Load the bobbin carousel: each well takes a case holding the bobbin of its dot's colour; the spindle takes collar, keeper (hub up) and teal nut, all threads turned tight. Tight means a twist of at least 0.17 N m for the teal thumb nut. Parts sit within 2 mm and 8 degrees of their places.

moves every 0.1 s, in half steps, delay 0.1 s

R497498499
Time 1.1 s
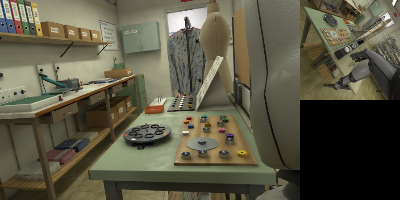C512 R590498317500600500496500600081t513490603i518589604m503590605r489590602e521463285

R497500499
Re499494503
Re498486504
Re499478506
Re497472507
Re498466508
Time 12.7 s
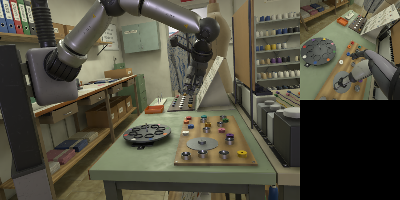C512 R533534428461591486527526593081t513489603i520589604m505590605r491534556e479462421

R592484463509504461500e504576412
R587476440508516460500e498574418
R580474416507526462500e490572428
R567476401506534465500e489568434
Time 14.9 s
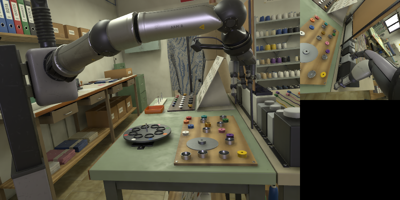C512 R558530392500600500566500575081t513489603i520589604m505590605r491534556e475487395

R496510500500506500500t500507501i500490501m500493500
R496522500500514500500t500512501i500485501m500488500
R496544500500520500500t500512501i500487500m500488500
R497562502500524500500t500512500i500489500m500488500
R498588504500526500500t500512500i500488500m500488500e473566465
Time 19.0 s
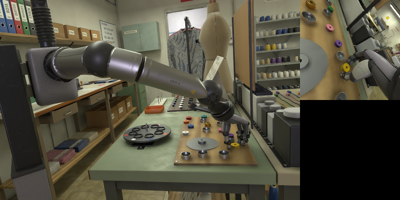C512 R558574406500600500592500540033t513516605i520562605m505563605r491534556e470500389

Rt500505499i500498499m500498499r500500499
Rt500502500i500497500m500498500
Rt500502500i500498500m500498500
Rt500506498i500495499m500495499r500500499
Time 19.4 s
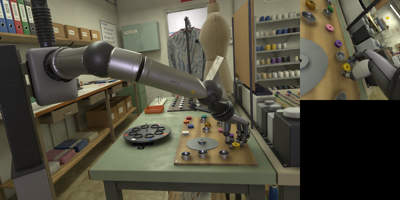C512 R558574406500600500592500540021t513522605i520556606m505557605r491534555e470500389

Rt501511497i499493498m500494498r500500497
Rt501512497m500494498
R497496502t501511497
R497488502r500500498
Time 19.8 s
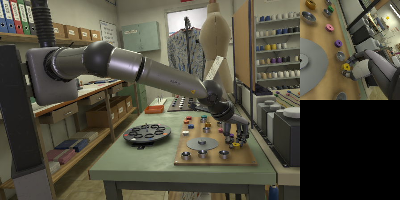C512 R558574406500600500592500540018t513524604i520554605m506555605r491534552e470500389

R496478500r500500498
R489466493r500500498
R478460483
R460462466r500501498
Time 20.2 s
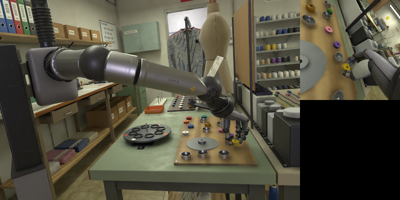C512 R558570405500600500591500540018t513524604i520554605m506555605r491534550e468502387

R446468449
R445478443
R450488447r500501498
R461496461
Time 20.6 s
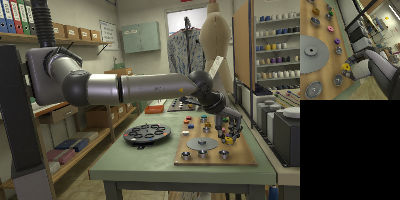C512 R549566397500600500592499540018t513524604i520554605m506555605r491535548e454518381

R473502477
R485502488
hold
hold
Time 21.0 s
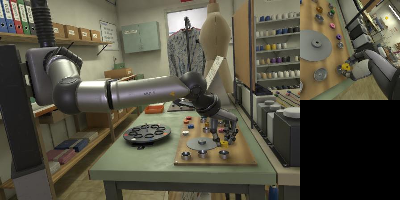C512 R545566393500600500592500540018t513524604i520554605m506555605r491535547e451520380

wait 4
R501500502
hold
hold
R499498503
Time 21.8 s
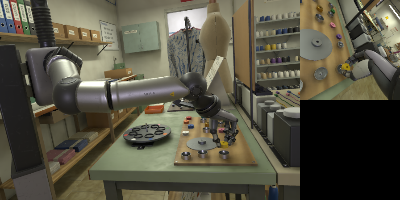C512 R546566393500600500592500540018t513524604i520554605m506555605r491535547e451520381

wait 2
R498506504t501512497i499494499m499494498r500501500
R498516504m499493497
R497522502t501513496i499493498
R498522501
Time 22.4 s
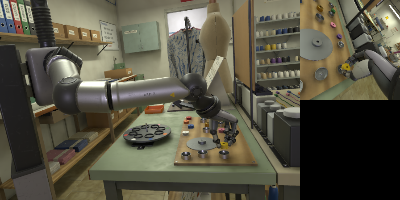C512 R545568393500600500592500540018t513524604i520554605m505555605r491536547e451520381

R498518501m500494498e502510503
R499514503t501510498i500495499m500496499
R499508503t500503500i500498500m500498500
Rt500499500i500501500m500501500
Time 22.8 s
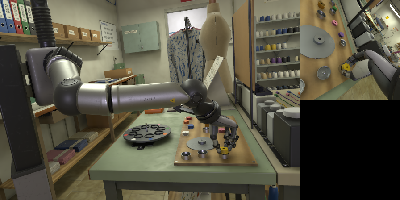C512 R545571393500600500592500540018t513524604i520554605m505555605r491536547e451521381

Rt500498500i499502500m500502500
R498500501t500497500i499504500m500504500
Rt500496500i500504500m500505500
Ri500505500m500505500r500499504
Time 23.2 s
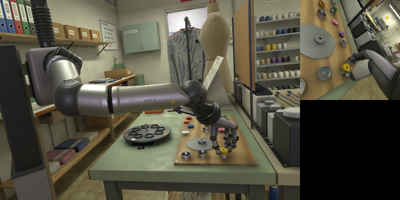C512 R545572393500600500592500540024t512521605i519557606m505558605r491536547e451521381

Rt500497500r500498505
Rr500498506
Rr500499504
Rt500497500i500503500m501503500r500499503
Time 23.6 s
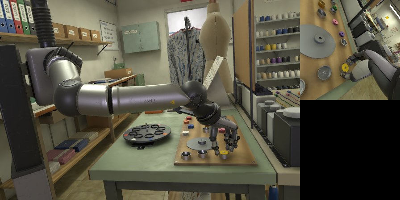C512 R545572393500600500592500540031t512518605i519561606m505561605r491534552e451521381

R501502502r500500502
R501508502
R501510502
R501510502t500505500i500495500m500496500
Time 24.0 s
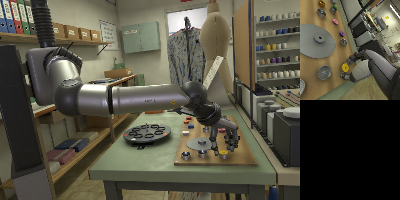C512 R546572393500600500592500540036t512515605i519564606m506564605r491534555e451521381

Rt500506500i500490500m500490500
Ri500494500m500493500
Rt500505500i500494500m500495500
Rt501503499i500498499m500500499
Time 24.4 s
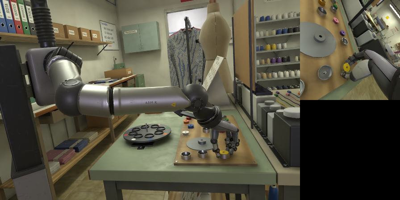C512 R546574393500600500592500540026t512519605i520558606m506557605r491534555e451521381

Rt501509498i500495499m499497499r500500499
Rt502514496i499493498m499495498r500500497
Rt501514496m500494498
R499496503t501514497i499491498m500493498
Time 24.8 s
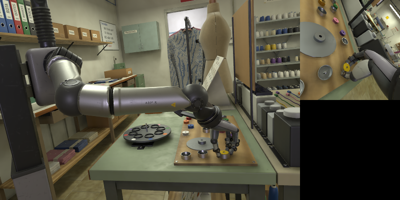C512 R546574393500600500592500540024t512521604i520557606m505557605r491534554e451521381

R499488503r500500498
R496476505r500500498
R486466519500492500500t502514496m500494498r500500498
R469462536500482500500
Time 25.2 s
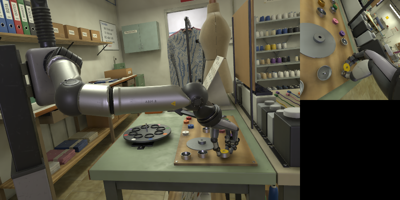C512 R546572394500600500592500540023t512521604i520556606m505556605r491534551e451521381

R452458559500474500500r500501498
R435456577500468500500e461518491
R421456595500464500500e458522493
R410458609500462500500r500501498e456520495
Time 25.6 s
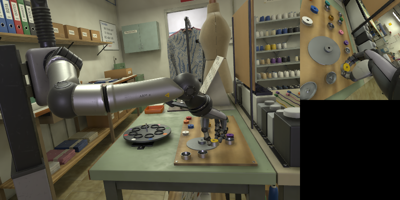C512 R538565403501600500585500553023t512521604i520556606m505556605r491535549e445523379

R403460616501458502500e461514494
R399464621501456502500e469510496
R397468622501452502500e477508498
R398472623501452502500e487504499
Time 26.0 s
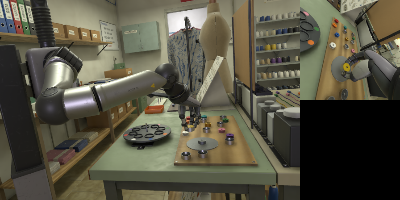C512 R523559422501600500570500571023t512521604i520556606m505556605r491536547e439526379

R397478625501452502500e494500499
R397482625501452502500e507494500
R395490626500452500500e517488501
R398500623501452502500e530484502
